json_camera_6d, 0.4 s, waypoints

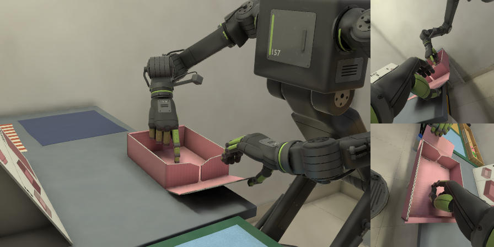R -45 69 1150, -4 91 42, 16 42 -89, 0, tips 33 78 95, 29 110 122, 5 41 64, -10 37 58, -22 37 55. L 130 102 934, -38 62 68, 49 76 -43, 47, tips 16 -15 125, 21 -77 125, 4 -77 125, -12 -78 121, -27 -80 110. Base. Camera 438, 3 -95 -31
{"right": {"position": [-0.045, 0.069, 1.150], "rotation": [0.987, -0.026, 0.160, 0.156, 0.425, -0.892], "gripper": 0.000, "thumb": [0.033, 0.078, 0.095], "index": [0.029, 0.110, 0.122], "middle": [0.005, 0.041, 0.064], "ring": [-0.010, 0.037, 0.058], "little": [-0.022, 0.037, 0.055]}, "left": {"position": [0.130, 0.102, 0.934], "rotation": [0.790, -0.171, 0.589, 0.485, 0.762, -0.429], "gripper": 0.047, "thumb": [0.016, -0.015, 0.125], "index": [0.021, -0.077, 0.125], "middle": [0.004, -0.077, 0.125], "ring": [-0.012, -0.078, 0.121], "little": [-0.027, -0.080, 0.110]}, "base": [0.000, 0.000, 0.000]}

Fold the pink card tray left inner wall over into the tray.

{"right": {"position": [-0.044, 0.075, 1.157], "rotation": [0.986, -0.029, 0.165, 0.160, 0.459, -0.874], "gripper": 0.000, "thumb": [0.033, 0.078, 0.095], "index": [0.029, 0.096, 0.125], "middle": [0.005, 0.040, 0.065], "ring": [-0.010, 0.038, 0.058], "little": [-0.022, 0.038, 0.055]}, "left": {"position": [0.116, 0.073, 0.936], "rotation": [0.792, -0.172, 0.586, 0.499, 0.735, -0.458], "gripper": 0.046, "thumb": [0.015, -0.018, 0.124], "index": [0.021, -0.077, 0.125], "middle": [0.004, -0.078, 0.126], "ring": [-0.012, -0.078, 0.121], "little": [-0.027, -0.080, 0.110]}, "base": [0.000, 0.000, 0.000]}
